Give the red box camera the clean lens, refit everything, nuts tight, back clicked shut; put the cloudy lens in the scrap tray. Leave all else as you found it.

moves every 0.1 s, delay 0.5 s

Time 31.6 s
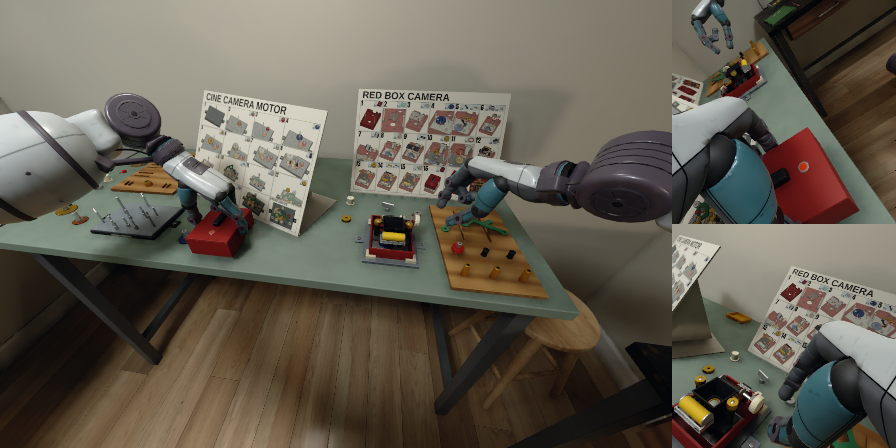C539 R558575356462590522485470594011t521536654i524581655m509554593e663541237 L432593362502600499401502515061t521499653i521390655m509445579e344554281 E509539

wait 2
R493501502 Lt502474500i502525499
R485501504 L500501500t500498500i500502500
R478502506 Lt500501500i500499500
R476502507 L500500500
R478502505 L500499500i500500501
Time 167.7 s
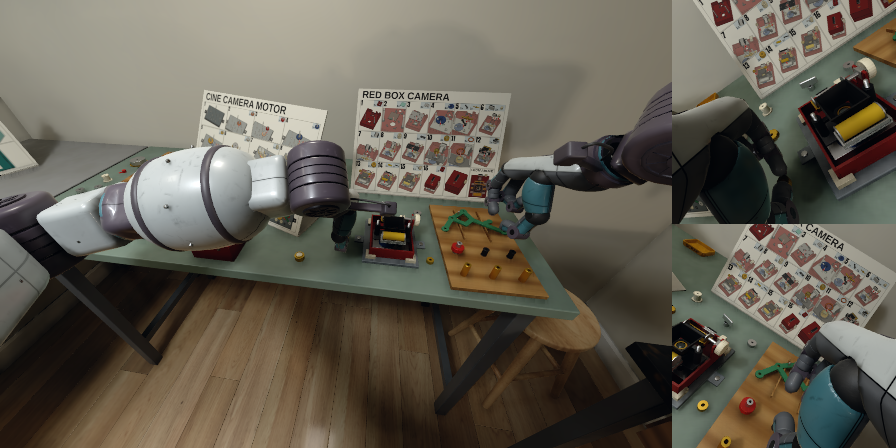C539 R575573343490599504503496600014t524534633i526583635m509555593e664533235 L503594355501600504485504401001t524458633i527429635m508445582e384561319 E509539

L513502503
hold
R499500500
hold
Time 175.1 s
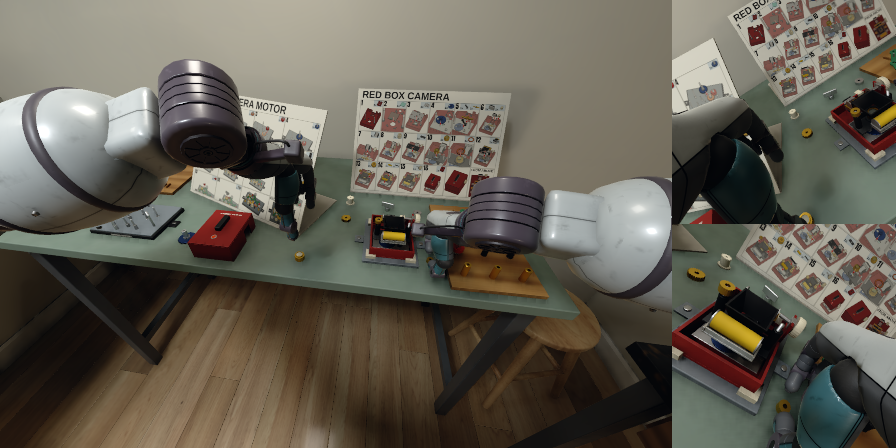C539 R552603347500600504515496599014t524534633i526583635m509555593e651542264 L482574348511599501473504404046t522488653i522397655m508446593e359552301 E509539

Rt500501500i500495500 Lt500491500i500505500
Rt500503500i501495500 Lt500498499i500504499
Rt500504500i501495500 Li500501500
Rt500504500i501495500 Lt500498500i500501500
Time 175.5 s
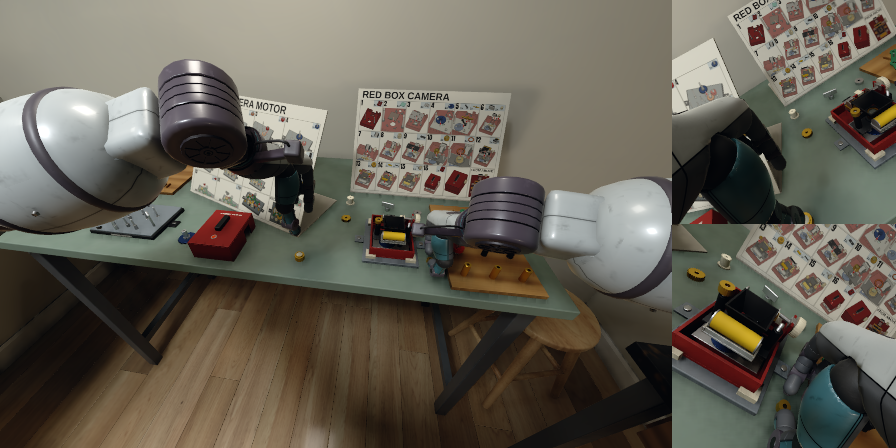C539 R552603347500600504515496599008t524538633i527578635m509555593e651542264 L482574348511599501473504404028t521476653i522411655m508446593e359552301 E509539

Rt500500499i500499500 Lt500498500i500502500
Rt500502498i500498498m500500498 Lt501494500i501506499m500500497
Rt500503498i500497498m500499496 Lt500499500i500501500m500500501
Rt500505498i500496498 Lt500499500i500501500m500500501
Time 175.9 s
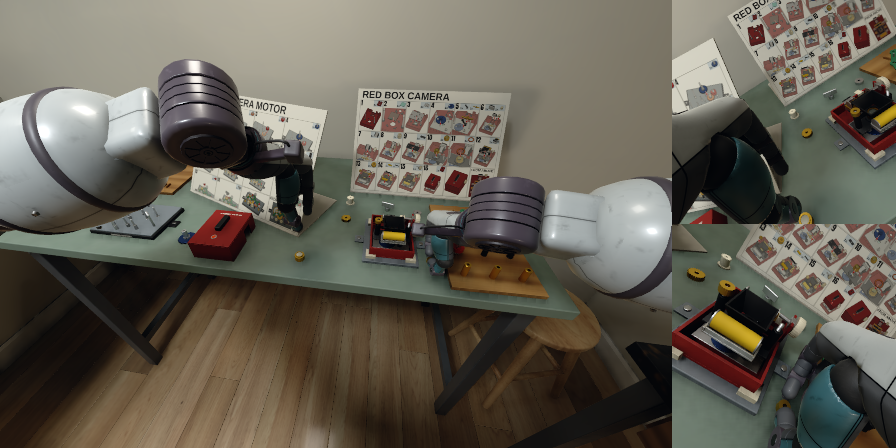C539 R552603347500600504515496599003t524540633i527572635m509555593e651542264 L482574348511599501473504404014t521466653i523418655m508446593e359552301 E509539

Rm500500496 Li500497500
Rt501505499m500500496 Li500498500
Rm500500496
hold
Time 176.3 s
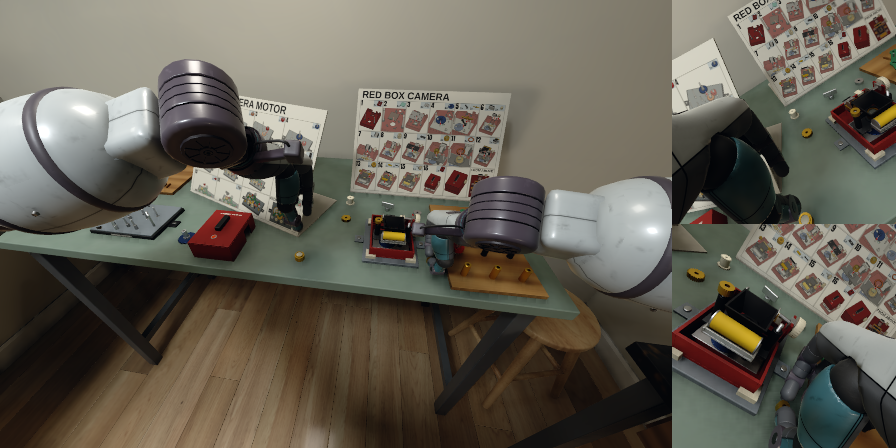C539 R552602347500600504515496599002t524540633i527570636m509555592e651542264 L482574348511599501473504404012t522465653i523421655m508446592e359552301 E509539

R500493500i501496498m500500496
R500485500 L500501500
R500475500
R500468500t500504498m500501498e500483500
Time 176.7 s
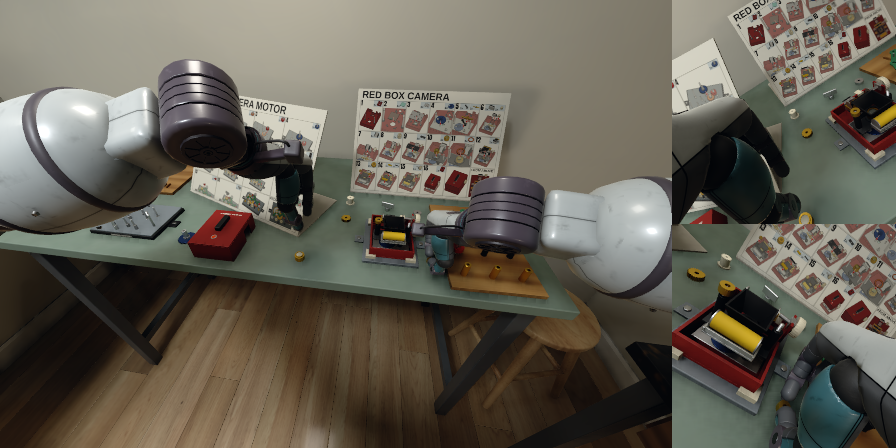C539 R552603347500600504515496599001t524541633i527570636m509554587e651542264 L482574348511599501473504404011t522464653i524420654m508446593e359552301 E509539

R499461501e498478502 L500501500
R497458504e496479505
R487469512
R478485521
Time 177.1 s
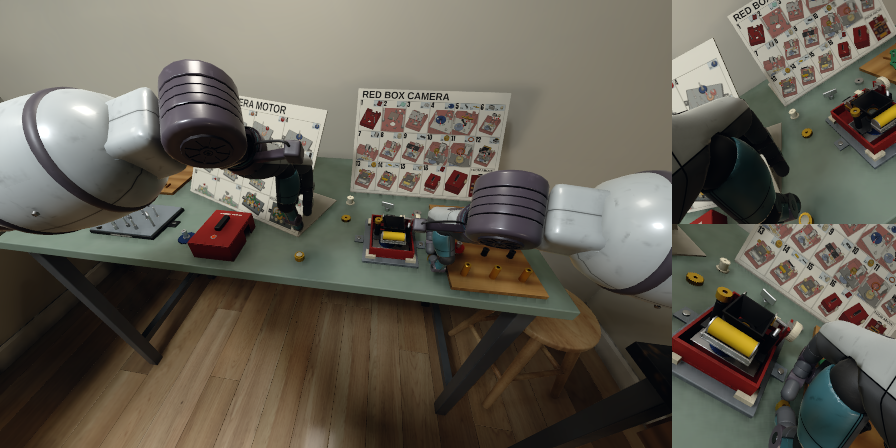C539 R552599347500600504515496599001t524541634i527570636m509554583e651541264 L482574348511599501473504404011t522464653i523420654m508446593e359552301 E509539

R478498522 L500501501
R483502517
R491502508
L500500499
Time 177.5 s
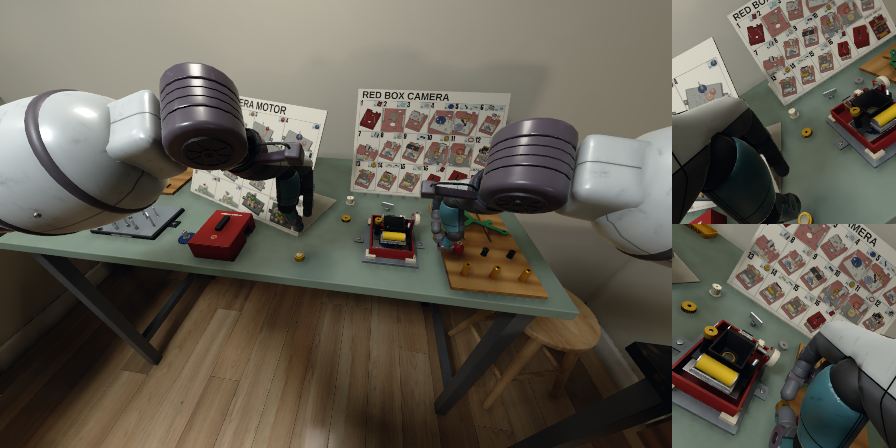C539 R551583347500600504515496599001t524541634i527570636m509555581e650533265 L482574348511599501473504404011t522464653i523420654m508446593e359552301 E509539

L500500499
hold
R500501501
R498503505
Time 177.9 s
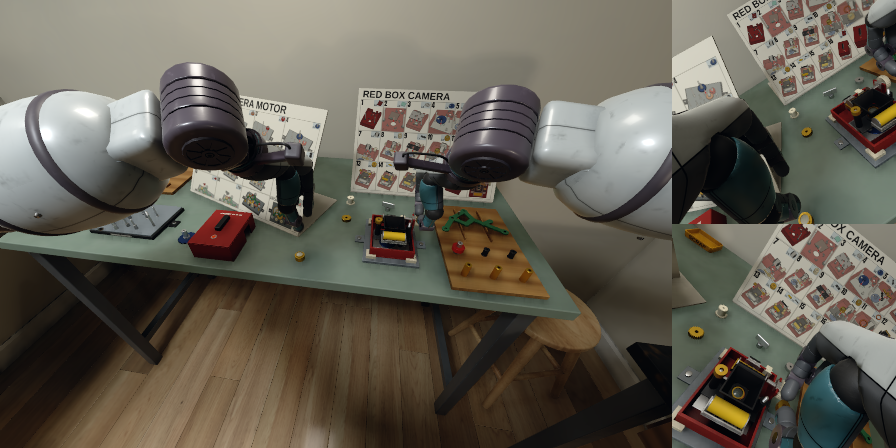C539 R543580355500600503515497599001t524541634i527570636m509555581e643531275 L482574348511599501473504404011t522464653i523420654m508446593e359552300 E509539

R495506509e494499507
R495507508
R497506505
R499506502
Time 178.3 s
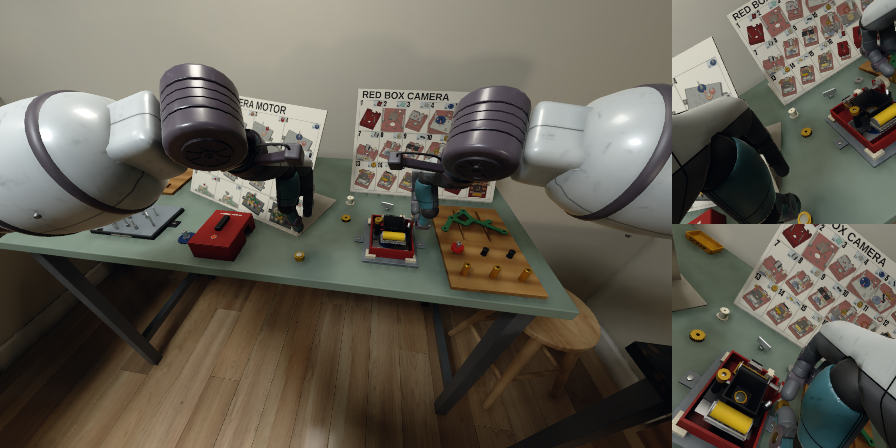C539 R542580356500600504515496599001t524541634i527570636m509555581e642532276 L482574348511599501473504404011t522464653i523420654m508446593e359552301 E509539

R500505500
R501504500
R500504500
R500504500
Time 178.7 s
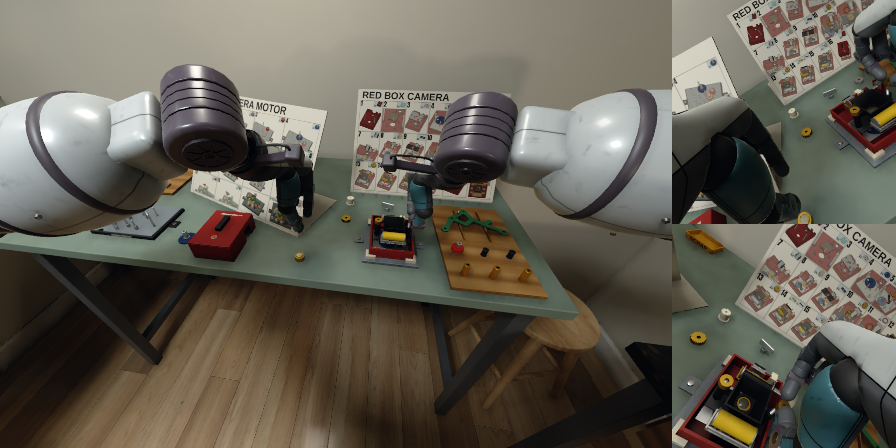C539 R541582359500600504515496599001t524541634i527570636m509555581e641532278 L482575348511599501473504404011t522464653i523420654m508446593e359552301 E509539

R500504500
R500503500
hold
hold
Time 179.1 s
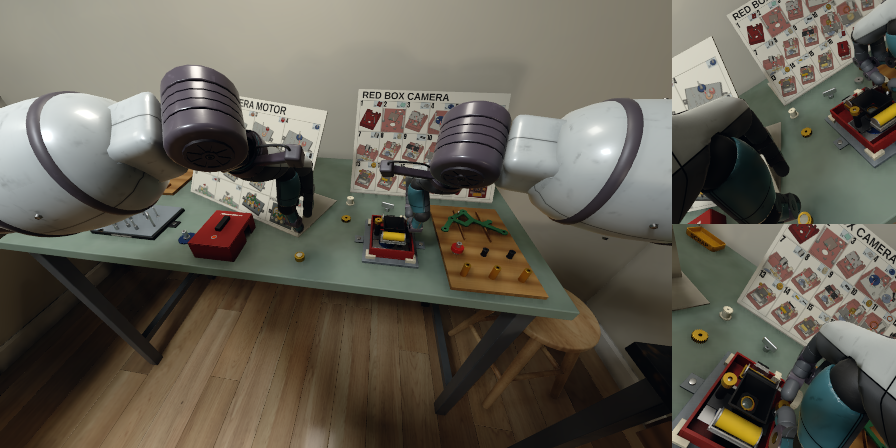C539 R540585359500600504515496599001t524541634i527570636m509555581e640533279 L482575348511599501473504404011t522464653i523420654m508446593e359552301 E509539

Rt500503499i500498499
Rt500501500i500499500
Rt500499500i500501500
hold
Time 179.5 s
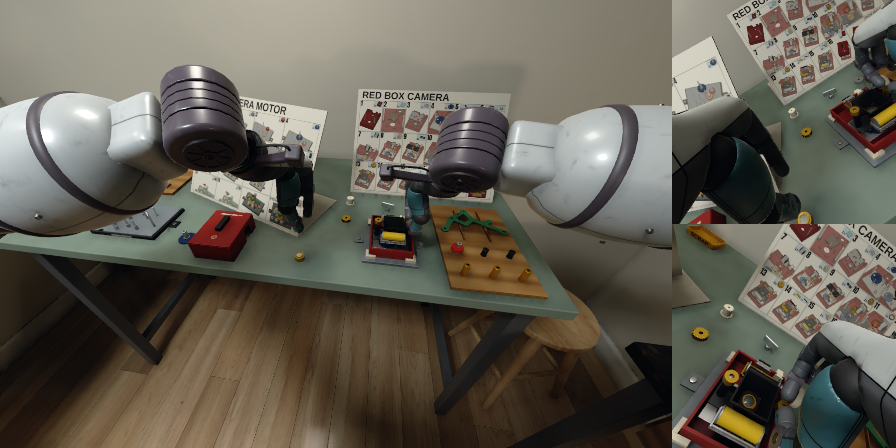C539 R540586359500600504515496599001t524541634i527570636m509555581e640534279 L482575348511599501473504404011t522464653i523420654m508446593e359552301 E509539

Rt500498500i500502500
Rt500498500i500502500
Rt500494500i499505500
Rt500493500i499509500m500499505
Rt500496500m500499508
Rt501500500m500499509
R501496500t500502500m500500507
R501488500
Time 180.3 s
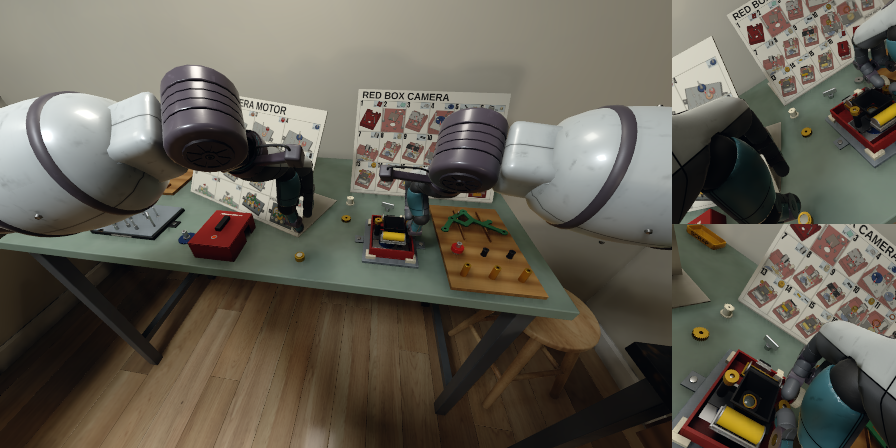C539 R540586359500600504515496599004t524539634i527572636m509555581e640534279 L482575348511599501473504404011t522464653i523420654m508446593e359552301 E509539

R503481499501499500500m500501503
R508478497502497502500e511490486
R512480497503495505500
R514487497504492507500
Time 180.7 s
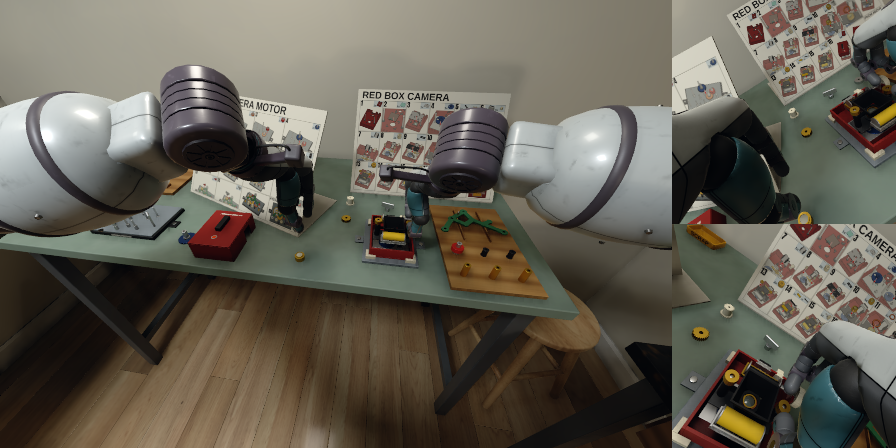C539 R540586359500600504515496599012t524535634i526580636m509554589e640534279 L482575348511599501473504404011t522464653i523420654m508446593e359552300 E509539

R514492498505490509500
R513495499505490509500
R511496499505492508500
R509496500504494507500
